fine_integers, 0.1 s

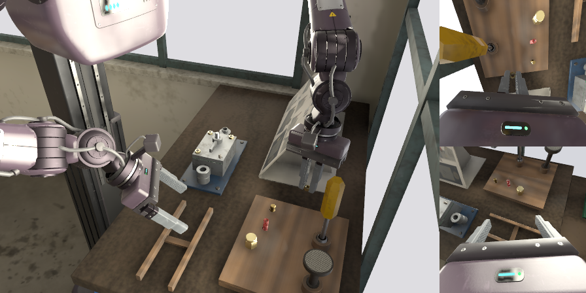R 328 -112 937, 52 44 -73, 64 -77 0, 98. L 511 94 938, 1 -14 -99, -100 -1 -1, 12. Base. Camera 686 -482 1463, -46 66 -60, 82 58 0
32808,-11172,93722,-25441,-9274,-10047,9834,51101,9366,93759,21640,-21421,1618,1198,0,0,0

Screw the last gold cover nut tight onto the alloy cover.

32829,-11169,93713,-25453,-9280,-10034,9834,46246,9951,94605,20017,-22771,1340,0,-3,-4,1
